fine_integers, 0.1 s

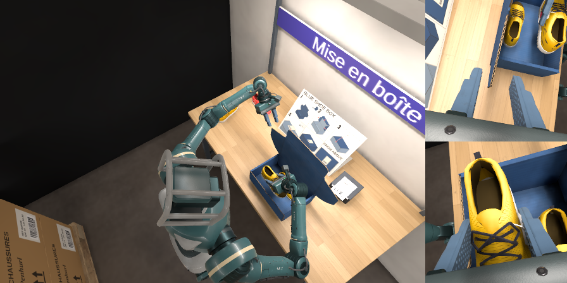R 438 26 157, -4 68 -73, 100 1 -4, 53. L 570 229 311, 2 -58 -81, -100 -3 -1, 34. Base. Camera 27 -309 1352, 19 49 -85, 86 -50 -10
43788,2557,15686,-17713,-17660,-6590,5336,57033,22901,31128,18963,-18519,6171,3412,0,0,0

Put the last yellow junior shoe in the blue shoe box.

43935,2692,13085,-17714,-17646,-6588,4340,57035,22886,31123,18960,-18516,6184,3412,-8,-1,0
